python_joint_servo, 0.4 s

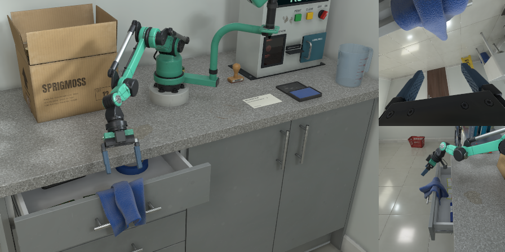R joints 1 65 117 27 58 -45, 553 61 63, 53 38 -76, -59 81 0, 72. Camera 1498 499 761, -84 -23 -49, -28 96 2
arm.servo_j([0.018, 1.129, 2.046, 0.480, 1.021, -0.790])
arm.gripper.move(0.072)

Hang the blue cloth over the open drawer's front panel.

arm.servo_j([0.080, 0.868, 2.004, 0.512, 1.050, -0.852])
arm.gripper.move(0.076)
